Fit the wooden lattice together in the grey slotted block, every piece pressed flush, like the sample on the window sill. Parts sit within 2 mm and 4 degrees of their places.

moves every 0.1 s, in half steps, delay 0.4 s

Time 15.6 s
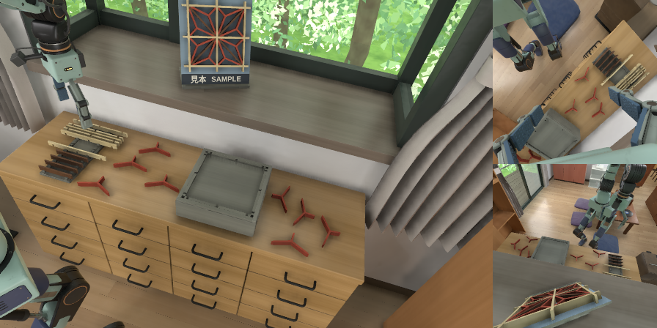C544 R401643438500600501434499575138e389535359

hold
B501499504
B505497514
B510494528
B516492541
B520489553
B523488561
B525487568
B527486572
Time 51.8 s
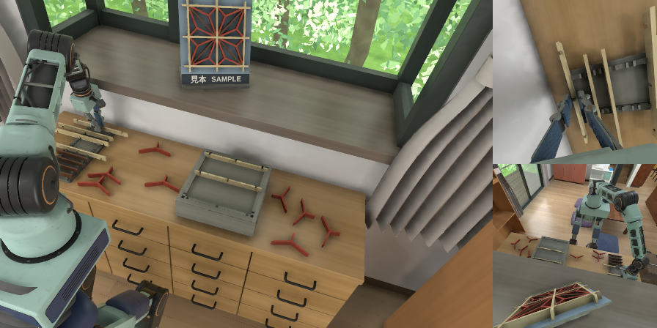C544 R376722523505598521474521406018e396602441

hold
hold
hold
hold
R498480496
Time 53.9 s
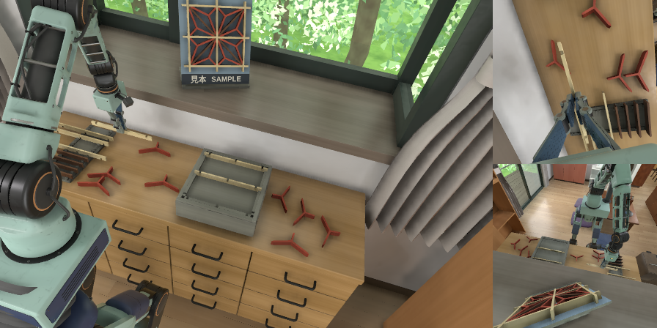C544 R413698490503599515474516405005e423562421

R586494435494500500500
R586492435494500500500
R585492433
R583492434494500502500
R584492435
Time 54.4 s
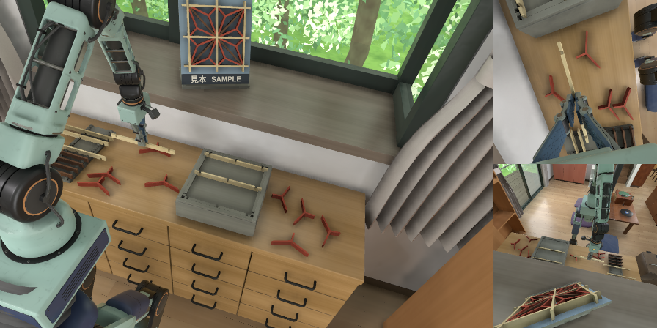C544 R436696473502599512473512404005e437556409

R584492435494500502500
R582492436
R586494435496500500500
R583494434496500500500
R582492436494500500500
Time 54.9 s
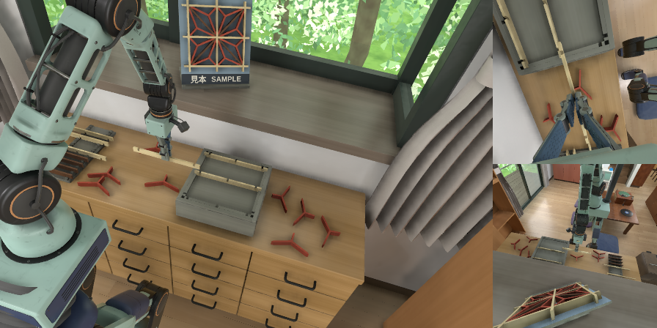C544 R460693456501600508474508404005e450553396

R584490435
R584492435496500502500
R580498437496500502500
R567518447
R549538462497500499500
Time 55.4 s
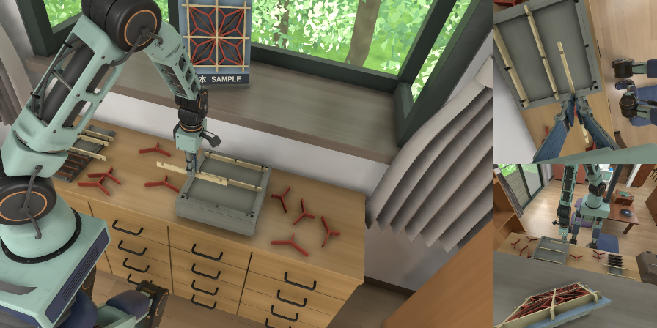C544 R483691438500600504474504404005e460553384

R528542480
R508532494
R500516500499500498500
R498506501
hold
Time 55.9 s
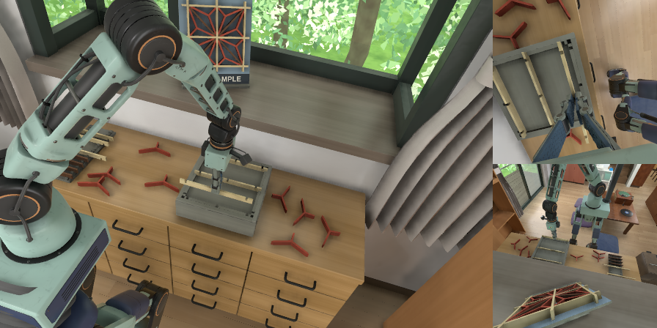C544 R502696424499600501474501403005e469558378

hold
hold
hold
R502498499
R502498499503500501500
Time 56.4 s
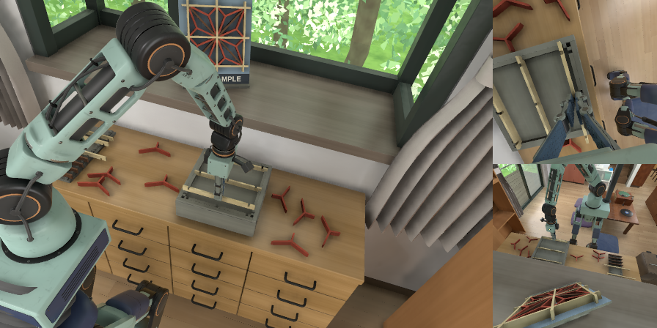C544 R502699424500600501474501403005e470560380

R502504499
R500510500501500502500
R500512500
R500510500501500502500
R502510499501500502500
R502512499
R502510499
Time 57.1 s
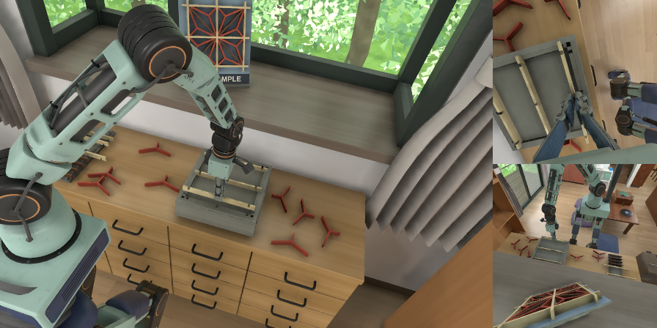C544 R502700424499600502474502403005e471561379

R502506499
R504506498
R502508499499500498500
R500508500498500496500
R498508501498500496500
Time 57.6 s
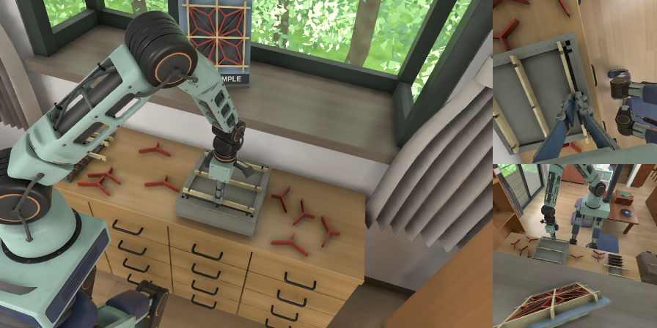C544 R502703424498600502474502403005e473562379

R498508501
R498506501499500498500
hold
hold
R500500500
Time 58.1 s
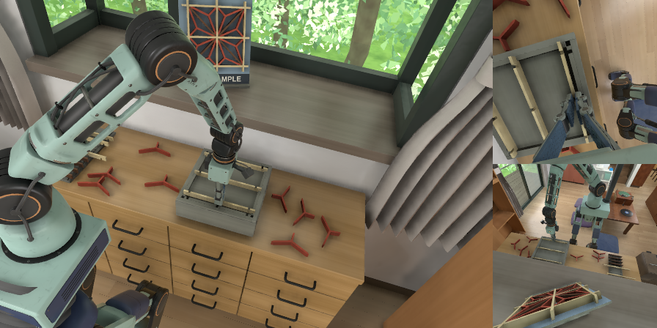C544 R502705424500600501474501403005e472563382

hold
hold
hold
R500500500500500500512
hold
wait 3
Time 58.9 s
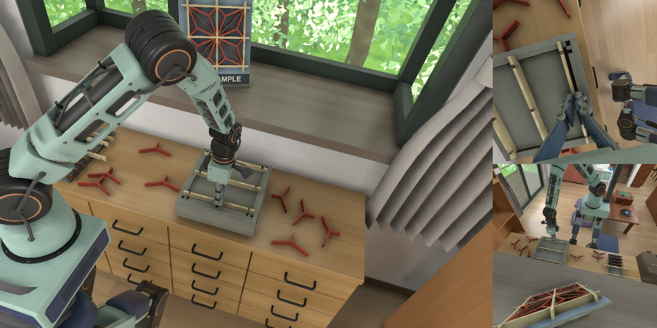C544 R502705424501600501474501403006e472563382

hold
R498480501
R494458502
R471450514
R442456528
R419474540
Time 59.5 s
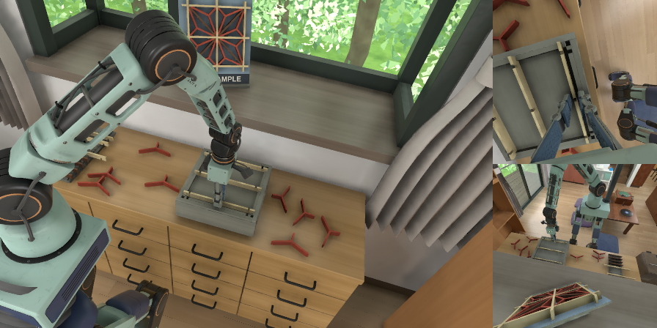C544 R502704424501600501474501403018e471562381

R407494547
R404508550
R402508551
R401506549
R401506549
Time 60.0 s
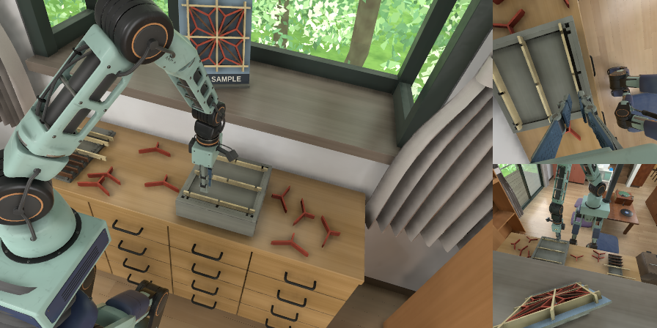C544 R486695432501600501474501403018e460554385

R402506551
R402506551
R401506549
R401506549
R406506549
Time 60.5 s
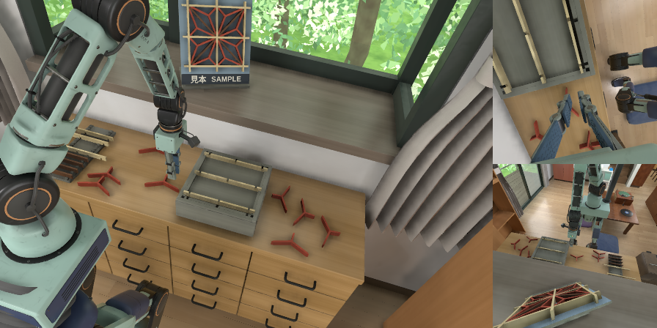C544 R458697445501600501474501404018e448553397

R404506550
R404506550
R401506549
R401506549
R402506551500502500500
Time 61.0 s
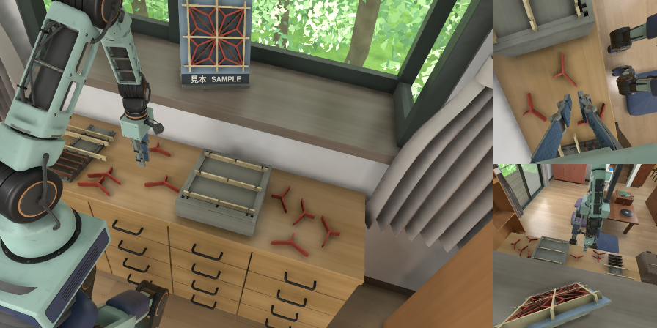C544 R434698457500600501474501403018e437554407

R402506551
R402506551501500502500
R404504550
R402506551
R403512548
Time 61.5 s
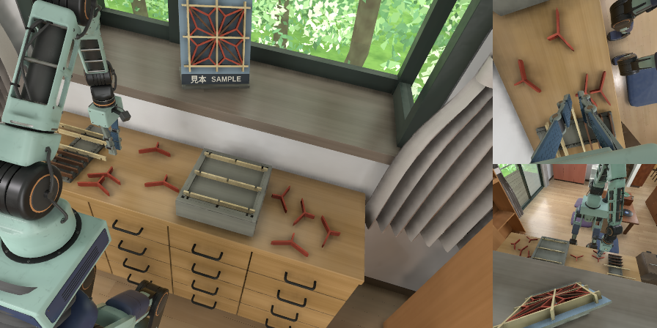C544 R404700471500600500473500404018e420560419

R409522546
R432544534
R457562522
R480558510
R495538504
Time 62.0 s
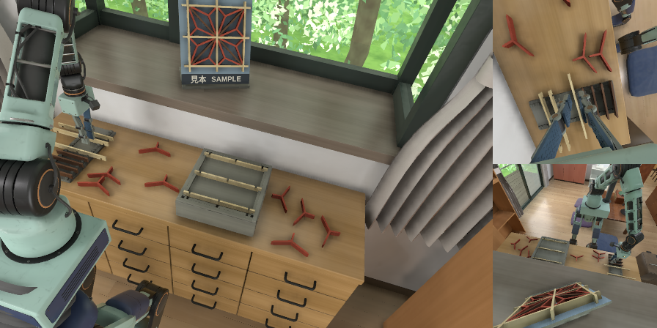C544 R377703484500600500473500404018e406571429

R501518502
hold
hold
hold
hold
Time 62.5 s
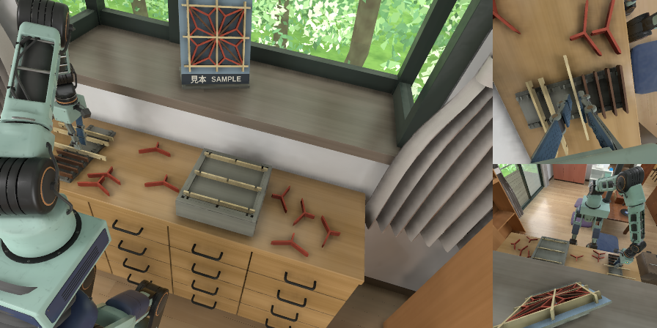C544 R371715487500600500473500404018e401581434

R497516499
R497530499
R498530501
R500522500
R500510500
R499504498
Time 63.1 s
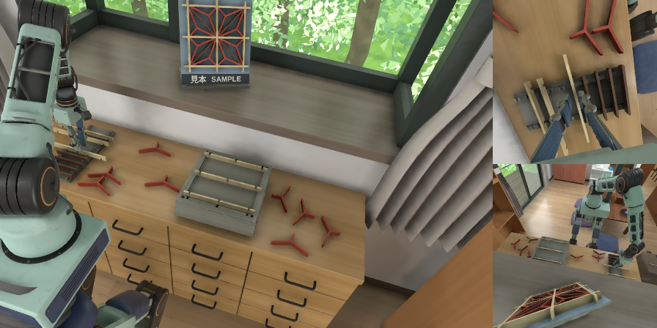C544 R371719487499600501473500404018e400583435

hold
R500500500500502500482
hold
R500500500500500500500
hold
